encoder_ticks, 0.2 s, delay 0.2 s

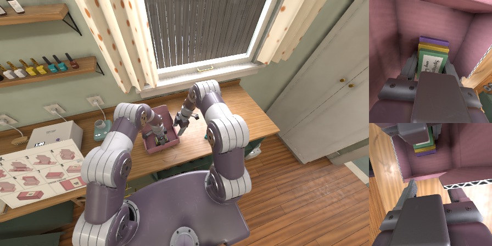R joints 2 36 41 73 36 39 -127, 475 -123 75, -3 37 -93, 100 8 0, 70. L joints -25 52 25 76 0 27 -60, 463 -3 20, 0 -1 -100, -100 -8 0, 55. Torso joints 806. Base. Camera 12 -23 812, 55 -18 -81, -31 -95 0
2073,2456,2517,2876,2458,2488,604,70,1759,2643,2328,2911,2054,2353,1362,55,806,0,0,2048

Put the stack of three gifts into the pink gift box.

2072,2475,2516,2864,2457,2485,607,70,1760,2652,2326,2903,2055,2355,1359,47,806,0,0,2048
